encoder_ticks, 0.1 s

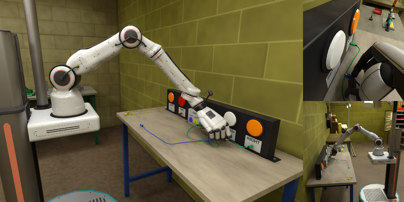R joints 19 53 84 -77 32 131, 763 -325 21, 40 4 -92, -1 -100 -5, 0, tips 27 52 155, 26 78 157, 9 64 89, -15 61 79, -32 60 72. Torso joints 526. Base. Camera 23 -972 452, 44 87 -24, 89 -45 1
2265,2651,3002,1170,2416,3536,0,27,52,155,26,78,157,9,64,89,-15,61,79,-32,60,72,526,0,0,2048

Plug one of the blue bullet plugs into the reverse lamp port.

2268,2648,3004,1173,2406,3527,0,29,61,150,27,72,154,9,64,88,-14,61,79,-31,59,72,526,0,0,2048
